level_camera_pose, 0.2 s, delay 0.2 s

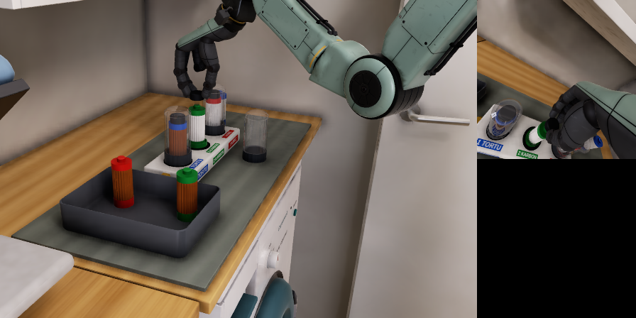R -81 292 1035, 0 100 -1, -85 0 53, 23, tips 19 32 149, 31 75 151, 8 74 149, -13 52 68. Camera 474, 2 41 91, 100 -4 0
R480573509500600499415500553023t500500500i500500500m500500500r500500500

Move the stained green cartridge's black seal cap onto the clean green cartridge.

R480574509500600500415500553009t502514497i499491498m500495498
